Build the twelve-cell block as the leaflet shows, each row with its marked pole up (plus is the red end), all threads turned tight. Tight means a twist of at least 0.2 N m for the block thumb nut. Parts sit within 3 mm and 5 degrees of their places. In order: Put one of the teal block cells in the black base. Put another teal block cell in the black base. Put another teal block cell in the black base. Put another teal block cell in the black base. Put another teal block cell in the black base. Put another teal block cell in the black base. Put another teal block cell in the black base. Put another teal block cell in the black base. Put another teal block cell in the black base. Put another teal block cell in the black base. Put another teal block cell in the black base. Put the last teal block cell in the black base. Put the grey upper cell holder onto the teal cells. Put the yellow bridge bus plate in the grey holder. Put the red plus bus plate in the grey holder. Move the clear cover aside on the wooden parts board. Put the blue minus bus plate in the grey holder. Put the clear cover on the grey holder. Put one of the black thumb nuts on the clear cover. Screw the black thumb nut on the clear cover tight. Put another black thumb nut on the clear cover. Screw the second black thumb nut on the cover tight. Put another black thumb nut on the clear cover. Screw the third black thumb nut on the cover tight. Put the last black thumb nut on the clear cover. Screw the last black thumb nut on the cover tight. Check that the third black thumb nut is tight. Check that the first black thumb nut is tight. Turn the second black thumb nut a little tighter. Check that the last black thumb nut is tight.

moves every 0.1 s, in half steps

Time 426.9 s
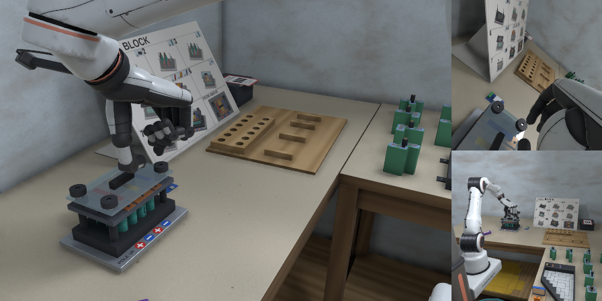C526 R469585414508600500550496587015t524540654i525593656m509561605r486557593l469555584e549496352

R465488427507472517500
R465494427507472517500
R468504434505476516500
R474514442503478514500
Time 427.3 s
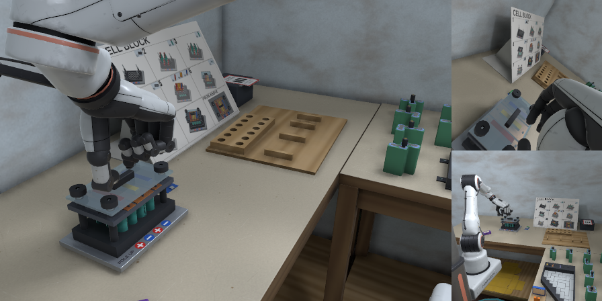C526 R459584397494600506529496595015t524540654i525593656m509561605r486557594l469556584e556491345

R484522465499486510500
R493526483500494506500
R500518498
hold
